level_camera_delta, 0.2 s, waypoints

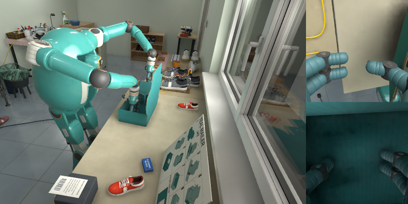R -85 697 1051, 0 100 1, 25 -1 97, 71, tips 0 -45 146, 12 44 147, -12 43 147. L 4 618 1392, -6 98 -20, -24 -21 -95, 24, tips 0 21 130, 12 -20 130, -12 -20 130. Base. Camera 1476, 3 49 87, 100 -6 0

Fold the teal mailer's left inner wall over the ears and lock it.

R499512499500500501501t500503500i500504501m500505501 L496534481494500502499i500500500m500500500 B500500500
